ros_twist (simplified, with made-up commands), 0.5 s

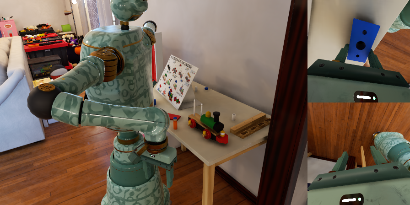R 320 -467 181, 0 0 -100, -96 26 0, 68. L -29 420 34, 0 0 -100, -56 -83 0, 56. Base. Camera 500 -999 711, -29 86 -43, 96 29 -6

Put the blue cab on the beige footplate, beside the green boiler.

right_twist: {linear: {x: 0.000, y: 0.000, z: 0.000}, angular: {x: 0.00, y: 0.00, z: 0.00}}
right_gripper: {position: 0.068}
left_twist: {linear: {x: 0.106, y: -0.036, z: 0.050}, angular: {x: -0.25, y: -0.06, z: 0.34}}
left_gripper: {position: 0.046}
cmd_vel: {linear: {x: 0.000, y: 0.000}, angular: {z: 0.000}}
